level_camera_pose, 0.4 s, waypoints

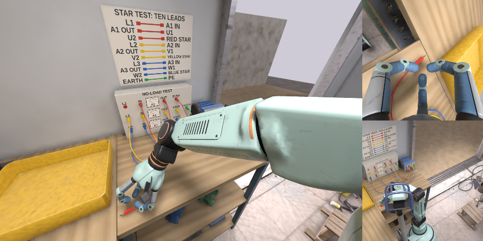R -152 407 196, -53 79 -30, -77 -31 55, 19, tips 0 -18 133, 15 9 133, -15 8 132. Base. Head -24 30. Camera 1307, 0 51 86, 100 0 0
R462602299447579470423469555019t500500500i500500500m500500500 B500500500 E500500

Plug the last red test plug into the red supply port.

R457612296447579470423469555019
